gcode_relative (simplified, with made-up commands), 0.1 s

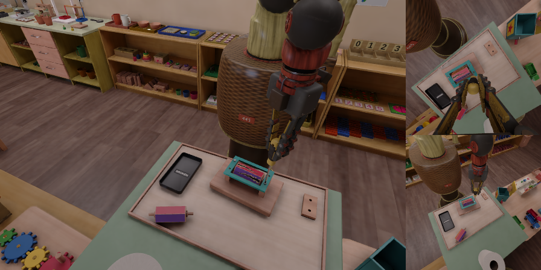R 421 141 935, 0 -1 -100, 52 86 -1, 24. Camera 853 170 1312, -67 -36 -65, -47 88 0

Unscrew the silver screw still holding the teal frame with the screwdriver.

G91 G1 X0.5 Y-0.4 Z-0.1 A0.2 B-0.2 C12.6 S15.2
